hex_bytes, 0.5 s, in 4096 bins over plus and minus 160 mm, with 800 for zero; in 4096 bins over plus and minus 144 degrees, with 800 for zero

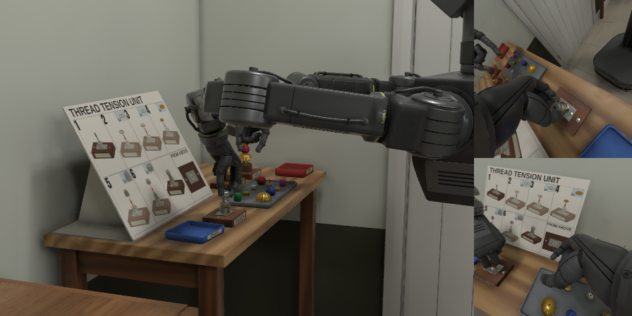R 30 272 1641, -19 84 -51, -94 0 35, 20, tips 13 17 104, 12 62 105, 5 37 62, -8 34 56, -18 33 50. L -28 342 1473, -16 96 -22, -58 -27 -77, 14, tips 14 -26 104, 19 -54 104, 4 -53 104, -8 -34 48, -18 -34 44. Base. Camera 409, 0 18 98, 100 0 0

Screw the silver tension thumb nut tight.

800800800800800800C2D80080080080080080080080080080080080080080080080A80980780273FAC1FE27EF7FD7FF8008008008008008008027F07F17FC7F47F5800800800
